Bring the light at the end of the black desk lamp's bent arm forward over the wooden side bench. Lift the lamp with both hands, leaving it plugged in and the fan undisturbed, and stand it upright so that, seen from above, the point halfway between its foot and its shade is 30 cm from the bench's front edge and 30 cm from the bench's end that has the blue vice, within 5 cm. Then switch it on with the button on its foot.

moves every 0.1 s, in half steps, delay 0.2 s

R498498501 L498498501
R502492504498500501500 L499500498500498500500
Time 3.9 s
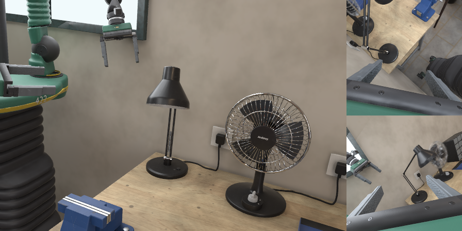C518 R417558487582507556553525419110e351482480 L456559578521590462402520493110e366476600

R510486506496502502497 L504502494498492501491
R526476512493506504500 L510510484496484500500
R544462516489508505497 L515518472493474499486
R560450522486510507500 L522524464491466500500
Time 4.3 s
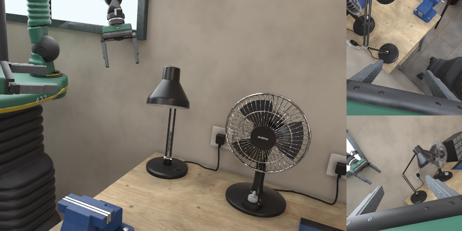C518 R420556488583510554551523417107e349480485 L457561576523590463403520487101e367476600

R570446523480512510496 L530528461489458501490
R577446524479514512500 L536532460487454500500
R581448524479516512496 L542534463486452498489
R584452525479516512500 L545536469484450499500
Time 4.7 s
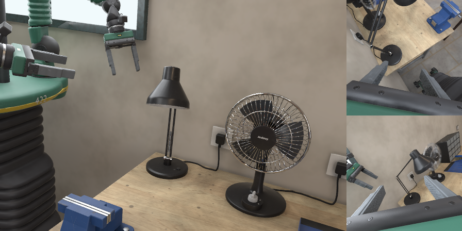C518 R435546492586523546544516411100e341476504 L464567567533587464411517458082e370476599

R584458525478516513496 L548534476481450498490
R587464526476516514500 L555534484479452497500
R589470527476516514500 L555534490477452498500
R588478525476514514500 L555532499479454497500
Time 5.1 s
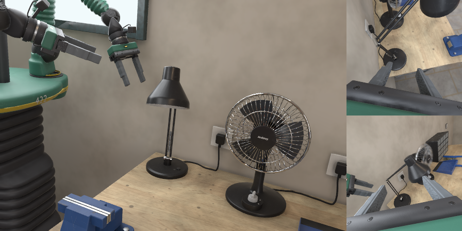C518 R454538498586539532533505406092e336476513 L475575562546583467432509427061e380476598

R584486525476514514500 L554530505478458495500
R573490522479512512500 L546524508480464496500
R557494516484510508497 L536516514486474498500
R542496513487508506497 L526508512489482496500
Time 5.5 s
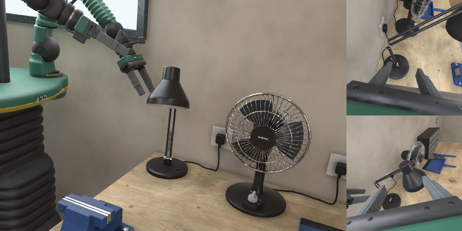C518 R472535503583552517525492403092e342476509 L486583562556577470457496410061e392478598

R538498513490506507500 L521508510489484496500
R537498511490506507500 L521508510489482496500e524508490
R546504511488506508500 L529510513489480496500
R556510514485508510500 L538514517487478495500
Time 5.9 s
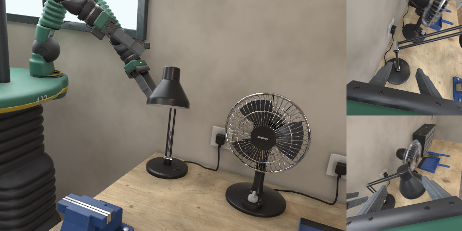C518 R482536506581558509521485403089e350477505 L492586564561575472470489405061e398479598

R553510512487508509500e564516513 L535512516487480497500
R536506509490506507500e546514524 L523506515492486497500
R515502508493504504500 L510500511495492498500
hold
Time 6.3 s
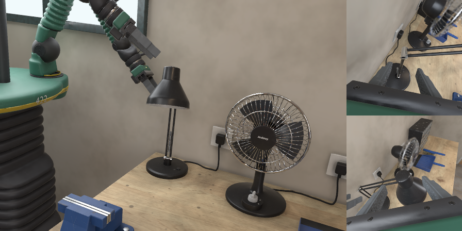C518 R494538509576565499518478404089e363480506 L500590568565571475483481403061e404481595

hold
hold
hold
L499498498
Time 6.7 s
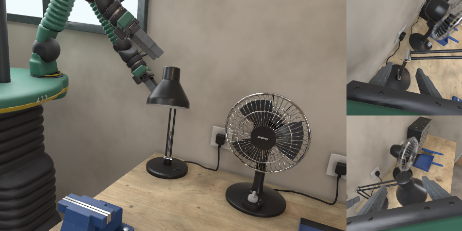C518 R493538509577564498517477404089e364480507 L499589568566571475484480403061e404482594

hold
R495496498 L496496497
hold
hold
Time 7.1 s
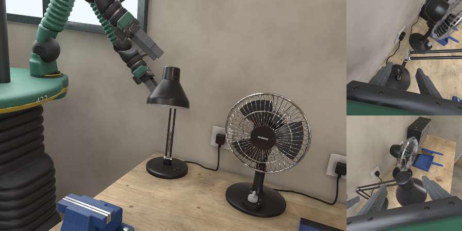C518 R493538509577564498517477404089e363480507 L500590568566571475484480403061e404482594

L495496498
R497496499
R499498498 L499498498
R504504500 L505504497
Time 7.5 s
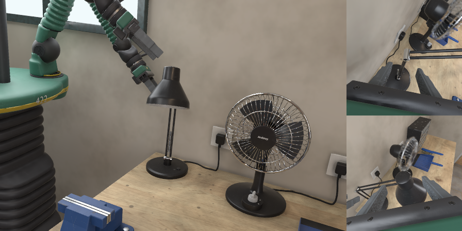C518 R493538509577564498517477404089e363480507 L499589568566571475484480403061e404482594

R513510498 L513514494
R526522498e533512508 L523526488
R538532499e545518514 L533536486
R542536499e549522514 L538540486
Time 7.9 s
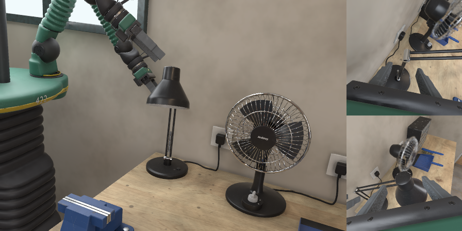C518 R496541508577564498517477404089e367482508 L502593566566571475484480403061e409484592

R539534498e546524511 L536540487e548534465
R531526500e539522512 L530532488e538532468
R523518497e532518511 L521522489e530526479
R513510498e521514507 L513512494e521518489
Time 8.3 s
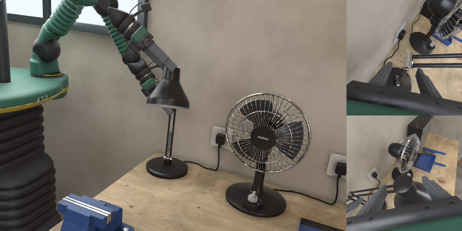C518 R506549509576565498517477404089e377486511 L511602563565571474484480403061e419491586

R504506500e515510504 L504506496e513512494
R499500498e508506503 Le507506496
hold
hold
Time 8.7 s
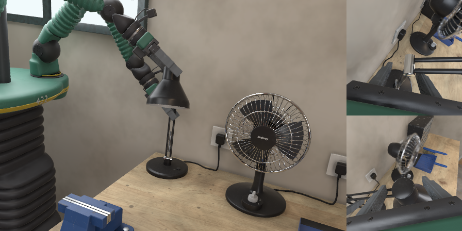C518 R508551508577564498517477404089e379488512 L513605563566571475484480403061e421493585

R496498500500500500460 L497496499500500500460
R497498499500500500460 L497496499500500500460
R497496499500500500460 L497496499500500500460
R497496499500500500460 L497496499500500500463
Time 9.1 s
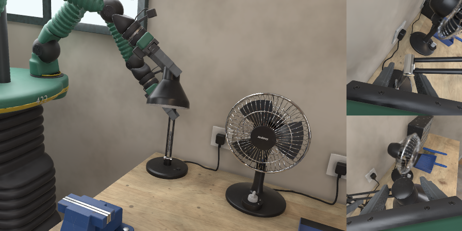C518 R508551508576564498517477404065e380488512 L513605563566571475484480403037e421493585

R496494497500500500490
R496496497502500499490
R496496496502500499490 L497496499499500498500
R496496497
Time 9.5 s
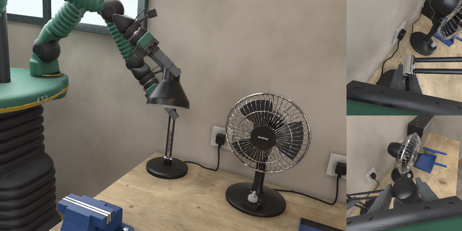C518 R508551509576565498517476404058e380488512 L513605562566571475485481403009e421493584

hold
hold
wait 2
R498490496 L497492499
R496484497 L497484499
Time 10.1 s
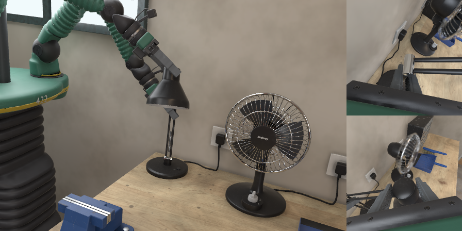C518 R508551509576564497517476404058e380488513 L513605562566571476485481403009e421493584

R496470497 L496472500
R495456498 L494458501
R489448501 L493450499
R488448499 L493452499
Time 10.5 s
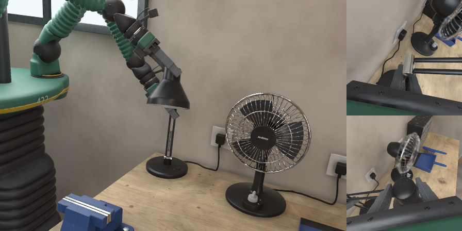C518 R509549508575566497517476404058e379488513 L514602562565573477486482403009e419491586

R490456498 L494460496
R492462497 L495468498
L496478497
L495484498
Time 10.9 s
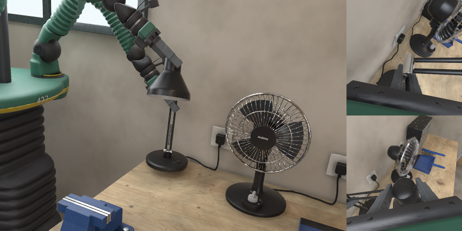C518 R509543509576565497517476404058e378487513 L513596563565572477486482403009e416488589

hold
hold
R494482492 L496488491
R498482483 L500488482
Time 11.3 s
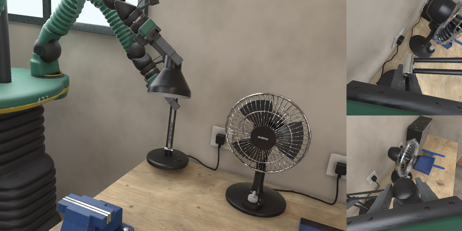C518 R509542508576565497517476404058e378487513 L514595563565572477486482403009e415488589

R505482470 L506486468
R514480455 L514484455
R520478441503498496500 L520484441
R523478433 L523484430
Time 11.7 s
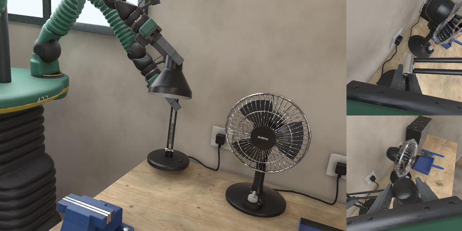C518 R511542504576565497517476405058e380489510 L516595559565572477486482403009e417489586

R525478429 L524484428
R525480429 L524484428
R523486430502502495500 L525488429495502494500
R523488430 L525490429
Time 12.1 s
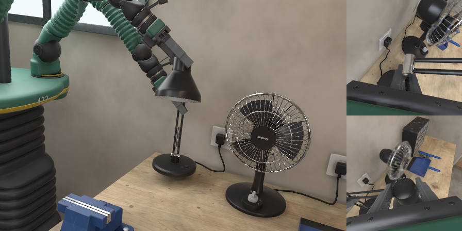C518 R518541489576565499519476405058e388494502 L523594542565572477486482403009e420494579

R523492430 L525492429
R523496433 L524496432
R521502438501504497500 L523500439e531542478
R516504447 L519504448e530542480
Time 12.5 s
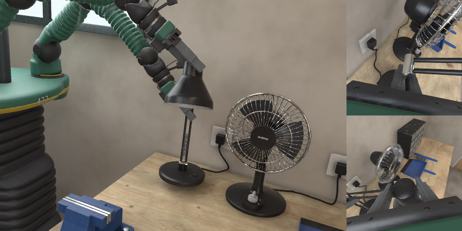C518 R525542474577564499520475405058e396504494 L530595527566572477487481403009e425502571

R509508464 L511508463e522536480
R502510477 L502512477e515530481
R494510492 L496510493e511522486
R489508501 L494508501e510518488
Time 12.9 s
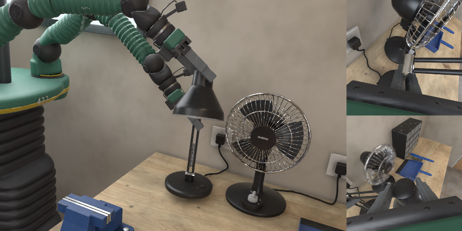C518 R530546465577564499519475405058e401514489 L534600518566572477487480403009e429509567

R487504504 L494506505e509516491
R488500504 L496502504e508514494
R490496503 L496496504e507510496
R489492501 L495492503e505508497
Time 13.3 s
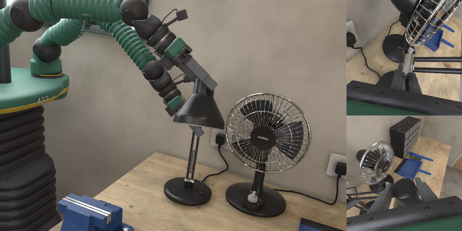C518 R530550464577564498518475405058e401513489 L534604518566571476487480403009e430511565

Le505508497
R490492503 L496494504
hold
hold
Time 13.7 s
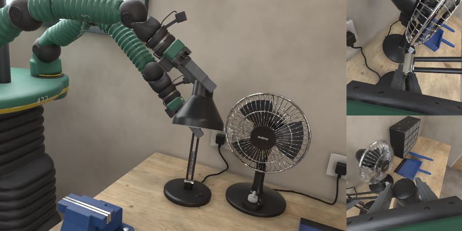C518 R530550464577564498518475405058e401513489 L534604517566571477487480403008e430511564

hold
R489492505 L492494506 B502500500
R483492506 L486494507 B504500500
R479492508 L482494509 B507500500
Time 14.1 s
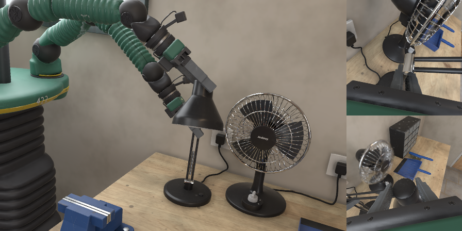C518 R529550464577563498518475405058e401512489 L534604518567571476486480403008e430511564

R476492510 L477494512 B509500500
R472492512 L473494513 B511500500
R468492512 L469494513 B513500500
R464492513 L467494514 B514500500
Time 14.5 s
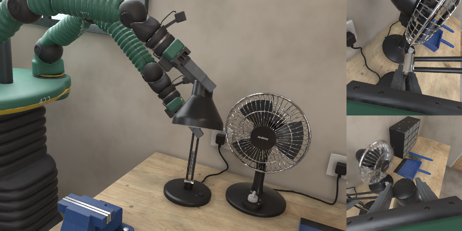C518 R529550464577563498518475405057e400506488 L534604518567570476486480403009e430509560

R464492513 L467494514 B514500500
R467492514 L468494516 B514500500
R469492513 L470494515 B513500500
R470492512 L473494513 B512500500
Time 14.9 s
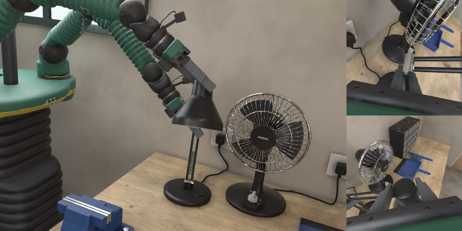C518 R529550464577563498518475405057e400499488 L534604518567570476486480403009e430506555

R474492511 L477494512 B509500500
R479492508 L482494509 B506500500
R484492508 B504500500
L492494506
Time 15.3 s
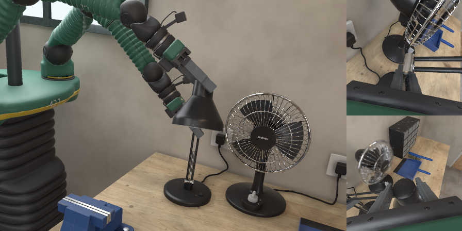C518 R529550464577563497518475405057e400495487 L534604517567570476486481403008e431504552

L494494505
hold
hold
R495494503500500500528 L495496503500500500537
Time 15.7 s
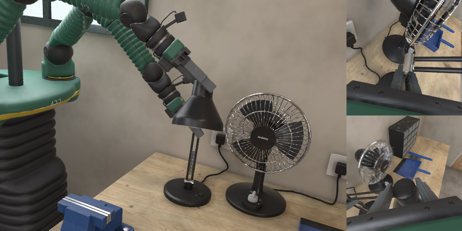C518 R529550464577564497517475405057e400495487 L534604518567570477486481403008e431504552

hold
L495496503
hold
hold
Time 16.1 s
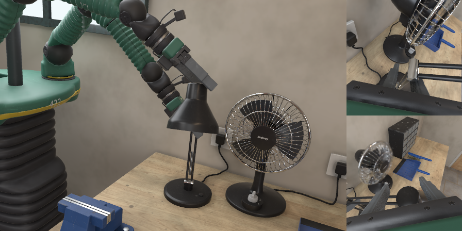C518 R529549464577563497517474405085e401495487 L533604518567570477487481403042e431504551

hold
hold
R488496504 L490490503
R476492505 L483484506
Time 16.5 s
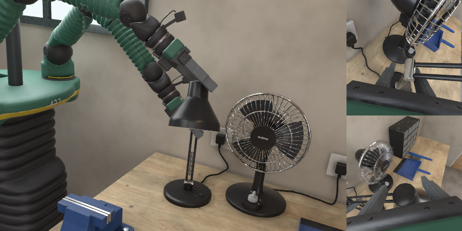C518 R529550464577564497517475405085e401496487 L534604518567571477486481403045e431504552

R457484503 L471470510
R442478504 L462458512
R453482503 L468466512
R477490503 L485484505
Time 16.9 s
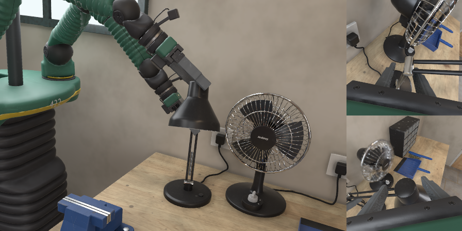C518 R522548464577563497517475405085e394490488 L529599519567570476486480403045e426499553

hold
R501502502501500502495 L501498502e504498507
R472508507 L477478512e482478518
R439512517503498501486 L451454527e458458528
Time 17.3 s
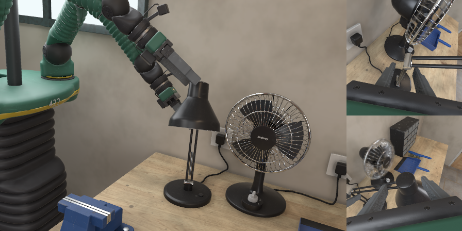C518 R519547465577564497517475405081e392489488 L527597520567571477486481403045e425497555

R427530528503496501500 L439446544e453454537
R436554532504496503487 L447454560
R457576535506496504500 L466466571
R474590537507496505485 L480474572
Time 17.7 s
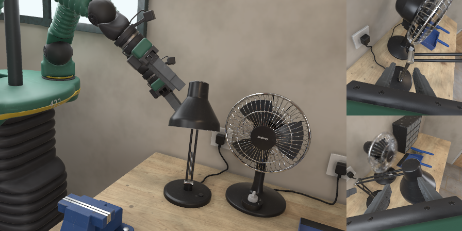C518 R506555469577564500519477405055e383484487 L517588529567570476486481403045e415488562

R483596538507494505500 L486482558
R487592538507494505485 L488486539
R492590538506496504500 L490490521
R499590538508496503486 L491492509
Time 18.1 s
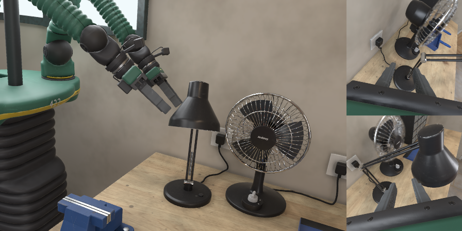C518 R502577478574567507524483404025e385487479 L513583541567570476486480403045e411483572

R512590537508496503500
R521588534506494504494
R531586536506494504500 L500500500
R538584537506496504495
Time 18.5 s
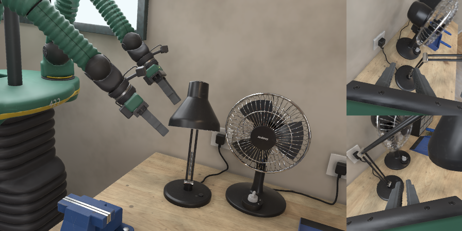C518 R504595485572568512527488404002e395499467 L513583542567570477486481403045e411482573

R545580536506496504500
R548576534505496502500
R554572531505496502500
R559570529504496503500
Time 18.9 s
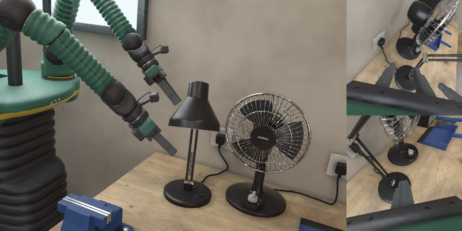C518 R514613492570570518530494405000e408515466 L513583542567570477486481403045e411482573

R563568529504496503500
R565564528505498502500
R562560525
R555554520502498499500
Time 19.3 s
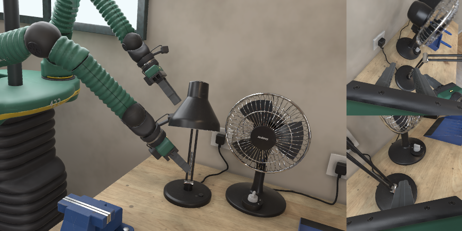C518 R528629498567571523533499406000e421532476 L513583542567571477486481403045e411482573

R542544517
R530532512
R518518509
R509508504
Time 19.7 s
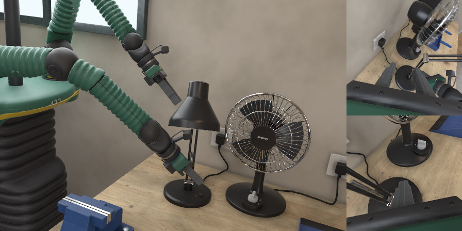C518 R538642502566571524534500406000e427548486 L513583542567571477486481403045e411482573

R503502501
R499496503
hold
hold
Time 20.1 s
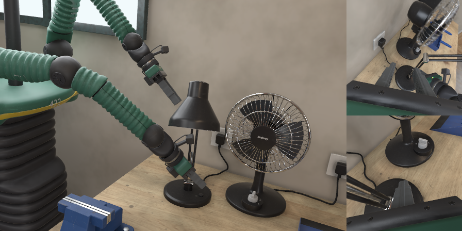C518 R539643502567571524534500406000e428551487 L513583542567571477486481403045e411482573

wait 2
L496496500
R496494500
hold
L496496500
hold
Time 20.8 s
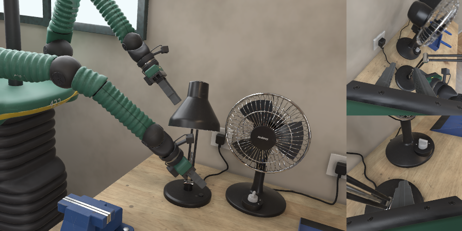C518 R539642503567570524534500406000e428550487 L513583542567571477486481403045e411482574

hold
R500512496
R501526493
R499528494
R498522496
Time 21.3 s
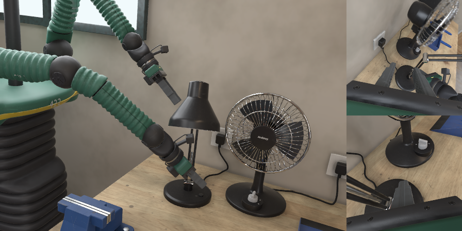C518 R539644502567571524534500406000e428554488 L513583542567571477486481403045e411482574

R497516499
R496510500
R496504500
hold
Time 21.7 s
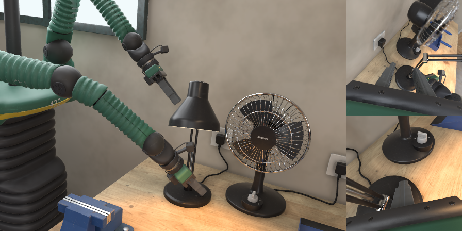C518 R540649501567570524534500406000e428559488 L513583542567570477486481403045e411482574

hold
hold
R493494499
R490484498
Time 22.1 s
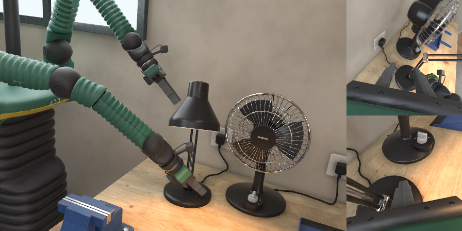C518 R540649501567570524534500406000e428559488 L513583542567570477486481403045e411482574

R481464494
R470448488
R448442481
R429444475
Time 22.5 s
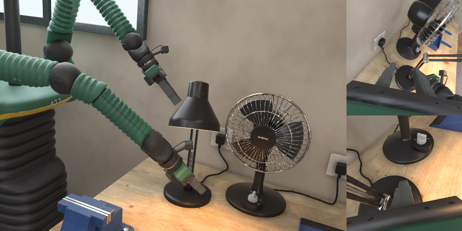C518 R538645501567570524533500406000e427549483 L513583542567571477486481403045e411482574

R419444471
R413448469501498502540
R414450471
R420456475501498502540
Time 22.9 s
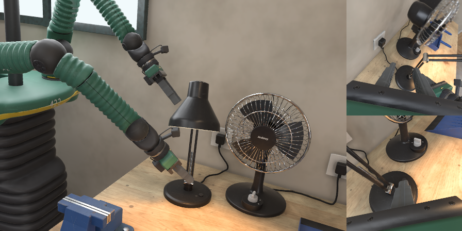C518 R523633495567570523533499406000e416533465 L513583542567571476486481403045e411482574

R439468481501500502531
R459480489
R479488495 L499498503
hold
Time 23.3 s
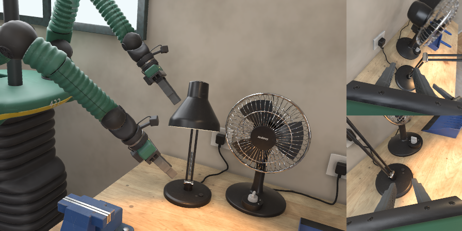C518 R509625490567570523533499406050e406525455 L512583542567570477486481403045e411482574

hold
hold
hold
hold
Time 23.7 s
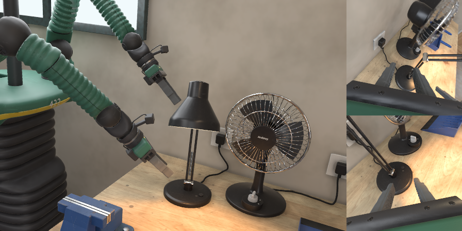C518 R507624490567571524533500406050e406525455 L513583542567571477486481403045e411482574

R496498502
hold
R499498503
hold
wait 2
